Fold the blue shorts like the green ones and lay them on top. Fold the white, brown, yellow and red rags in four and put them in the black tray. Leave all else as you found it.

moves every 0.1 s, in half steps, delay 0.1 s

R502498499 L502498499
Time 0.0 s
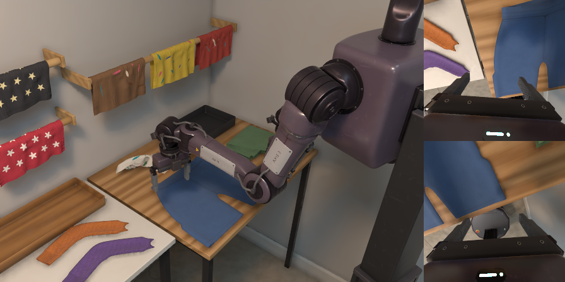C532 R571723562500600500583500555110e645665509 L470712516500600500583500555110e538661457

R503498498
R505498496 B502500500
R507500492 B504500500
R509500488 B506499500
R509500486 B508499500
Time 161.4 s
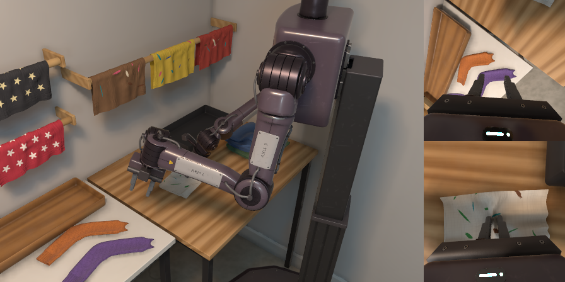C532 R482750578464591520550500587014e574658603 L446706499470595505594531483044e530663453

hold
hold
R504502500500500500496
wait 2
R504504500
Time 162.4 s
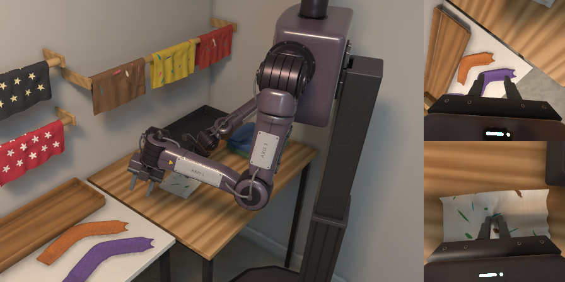C532 R482750578464591520550500587016e574658603 L446706499470595505594531483044e530663453

hold
R504504500
R504504500500500500494
R504502500500500500494
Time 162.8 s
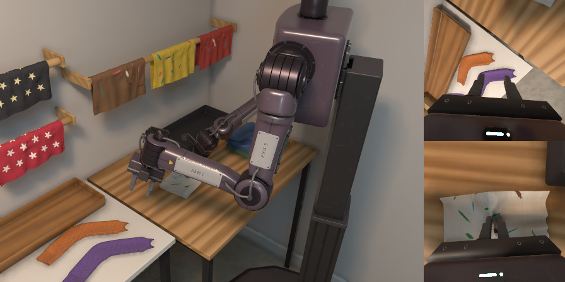C532 R482750578465591520550500587012e573658602 L446706499470595505594531483044e530663453

R504502502500500500495
R504504502
hold
hold
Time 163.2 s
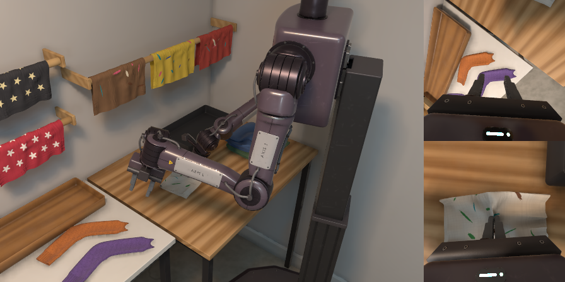C532 R482750578464591520550500587002e574658602 L446706499470595505594531483044e530663453

hold
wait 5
R504494502
R504484502
R502470500
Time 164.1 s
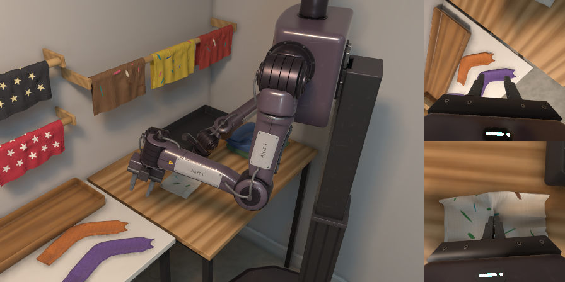C532 R482749578465591520550500587002e574658603 L446706499470595505594531483044e530663453

R504460500
R504456500
R504456500
R502456502
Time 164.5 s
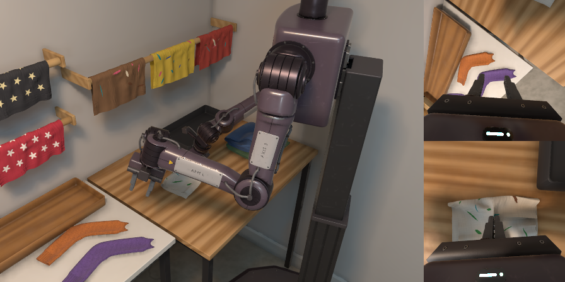C532 R483740578465591520549500587002e577657605 L446706499470595505594531483044e530663453

R502458502
R504458502
R504456502
R502456502
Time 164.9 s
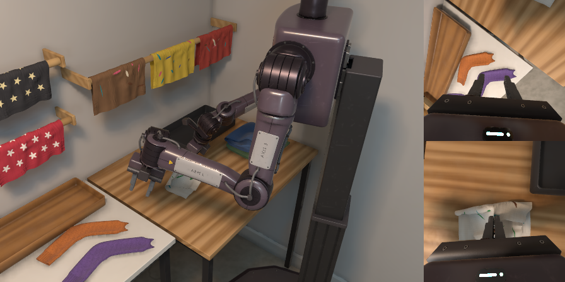C532 R483731578465591520550500587002e580656606 L446706499470595505594531483044e530663453

R502458504
R504458504
R504458504
R504462504500500502500
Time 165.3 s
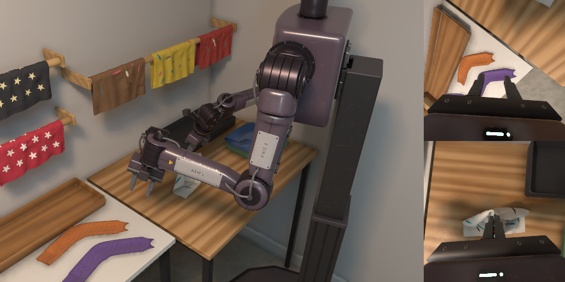C532 R483721579465591520549500587002e583657606 L446706499470595505594531483044e530663453

R502466504
R502474502
R502484500
R502492500
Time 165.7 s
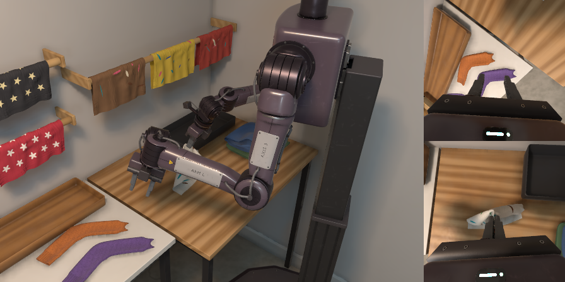C532 R483715580464591520550500587002e585657605 L446706499470595505594531483044e530663453

hold
hold
hold
R502498500
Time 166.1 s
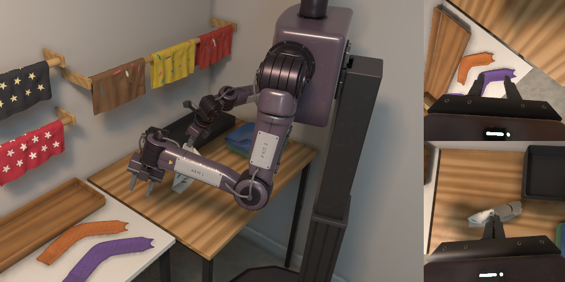C532 R483714580464591520550500587002e586657605 L446706499470595505594531483044e530663453

hold
hold
hold
hold
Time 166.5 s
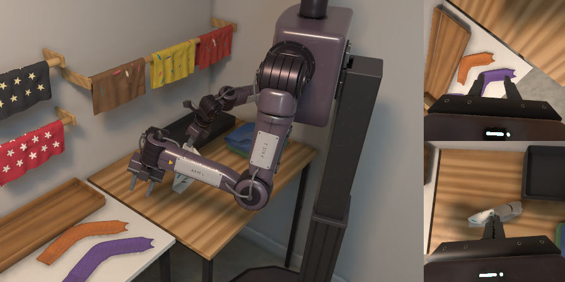C532 R483714580464591520550500587002e586657605 L446706499470595505594531483044e530663453

hold
hold
R502500500
R500506500
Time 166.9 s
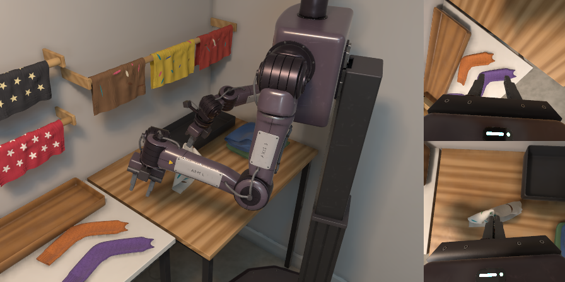C532 R483714580464591520550500587002e586657605 L446706499470595505594531483044e530663453

R496514498e482496509
R494524498e478496509
R492532500e482498503
R494534498
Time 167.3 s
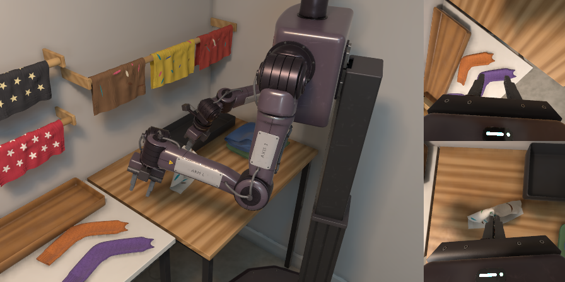C532 R482718580464591521550500587002e583657606 L446706499470595505594531483044e530663453

R494534498
R494534500500500500500
R496534500
R496534500
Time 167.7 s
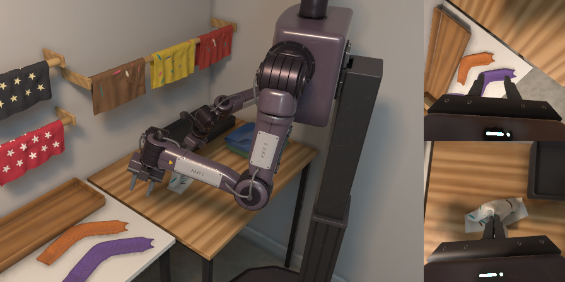C532 R480726580464591521550500587002e580656606 L446706499470595505594531483044e530663453

R498534500
R498534500
R498534500500500500500
R498534502
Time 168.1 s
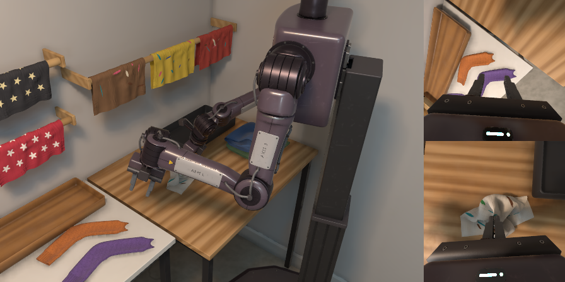C532 R479735580464591521550500587002e577657605 L446706499470595505594531483044e530663453

R500534500
R500530500
R500526500
R500518502
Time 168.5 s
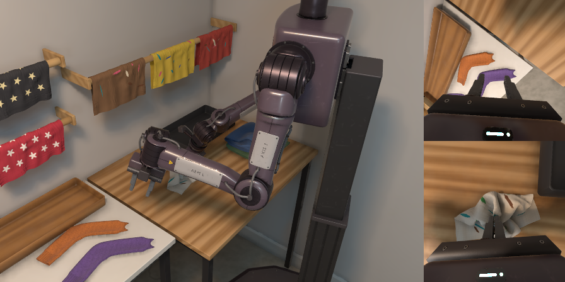C532 R478742580464591521550500587002e574657604 L446706499470595505594531483044e530663453

R502512500
R502506500
hold
hold
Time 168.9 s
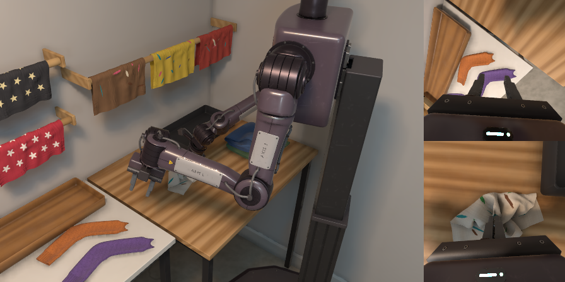C532 R478745580464591521550500587002e573657603 L446706499470595505594531483044e530663453

hold
R504500500500500500512
hold
R502498500
hold
R502498500500500500507
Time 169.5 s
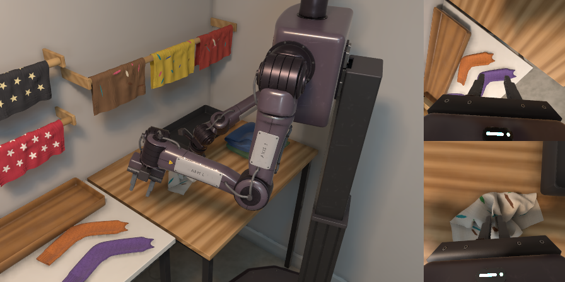C532 R478745580464591521550500587014e573657603 L446706499470595505594531483044e530663453

R502498500
R502498500500500500507
R502496500
R502494500
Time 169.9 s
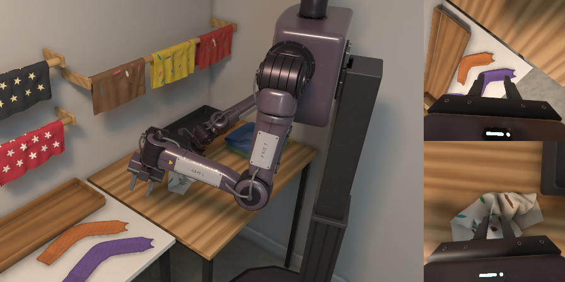C532 R478744580465591521550500587028e573657603 L446706499470595505594531483044e530663453

R502490500
R502482500
R502464500
R504452502e508496512
